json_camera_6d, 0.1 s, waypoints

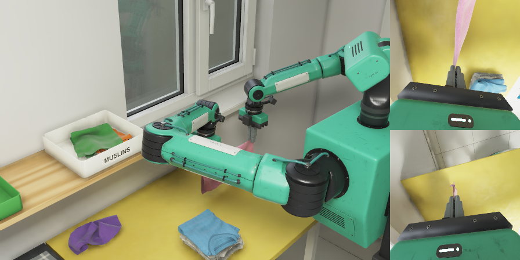R 223 35 1895, 0 87 49, 67 36 -65, 2. L 38 117 1753, 0 87 49, 66 37 -65, 2. Base. Camera 1907, 0 -87 -49
{"right": {"position": [0.223, 0.035, 1.895], "rotation": [0.743, -0.325, 0.586, 0.670, 0.362, -0.648], "gripper": 0.002}, "left": {"position": [0.038, 0.117, 1.753], "rotation": [0.747, -0.324, 0.580, 0.664, 0.367, -0.651], "gripper": 0.002}, "base": [0.000, 0.000, 0.000]}

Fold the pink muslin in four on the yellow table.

{"right": {"position": [0.201, 0.023, 1.916], "rotation": [0.742, -0.325, 0.587, 0.671, 0.365, -0.646], "gripper": 0.000}, "left": {"position": [0.016, 0.105, 1.775], "rotation": [0.751, -0.319, 0.579, 0.661, 0.369, -0.654], "gripper": 0.000}, "base": [0.000, 0.000, 0.000]}
